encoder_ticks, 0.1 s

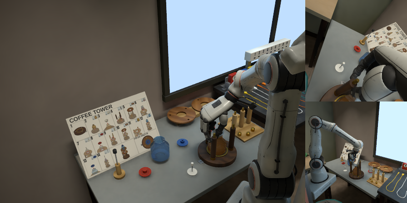R joints 52 0 125 16 82 -144, 375 -190 153, 0 2 -100, 64 77 1, 3, tips 12 48 176, 30 82 178, 10 63 99, -14 59 88, -31 58 79. Torso joints 396. Base. Camera -84 663 935, 59 -62 -52, -75 -66 -7
2635,2049,3476,2229,2984,405,3,12,48,176,30,82,178,10,63,99,-14,59,88,-31,58,79,396,0,0,2048

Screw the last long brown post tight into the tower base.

2636,2048,3477,2228,2984,406,0,26,62,171,25,68,172,10,63,98,-14,59,87,-30,58,79,396,0,0,2048
